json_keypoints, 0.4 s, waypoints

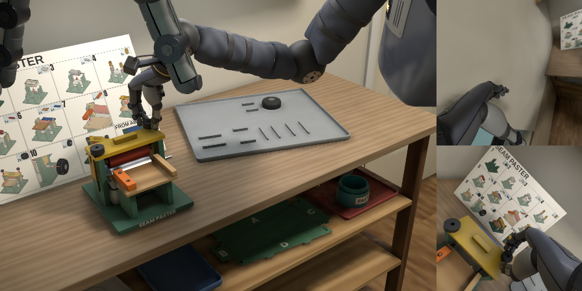R 561 -200 152, 0 -1 -100, 80 -60 0, 26, tips 16 26 124, 24 66 126, 6 67 126, -10 43 56, -22 41 51. L 397 464 514, 0 0 -100, -100 0 0, 96, tips 15 12 123, 21 -106 124, 4 -106 125, -13 -107 122, -28 -104 102. Base. Camera 282 738 619, 12 -87 -48, -99 -12 -4
{"right": {"points": [561.4, -198.9, 271.6, 543.0, -185.9, 151.5, 579.4, -213.5, 151.6], "thumb": [16.3, 26.0, 124.5], "index": [24.0, 66.0, 125.8], "middle": [6.4, 67.3, 125.6], "ring": [-10.1, 43.0, 55.8], "little": [-21.7, 41.5, 51.2]}, "left": {"points": [397.4, 464.6, 633.8, 339.3, 464.4, 513.9, 455.3, 464.4, 513.8], "thumb": [15.0, 12.0, 123.1], "index": [21.1, -105.7, 124.2], "middle": [4.0, -106.2, 125.3], "ring": [-12.6, -106.9, 121.5], "little": [-28.2, -104.4, 102.2]}, "base": [0.0, 0.0, 0.000]}

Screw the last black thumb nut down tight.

{"right": {"points": [560.6, -200.6, 271.1, 536.4, -203.6, 151.1, 584.5, -196.5, 151.1], "thumb": [15.3, 24.5, 124.5], "index": [24.0, 68.0, 125.8], "middle": [6.3, 69.1, 125.6], "ring": [-10.0, 42.0, 59.8], "little": [-20.7, 38.5, 54.2]}, "left": {"points": [397.2, 463.7, 634.1, 339.2, 463.7, 514.1, 455.2, 463.7, 514.0]}, "base": [-0.2, -0.1, 0.000]}
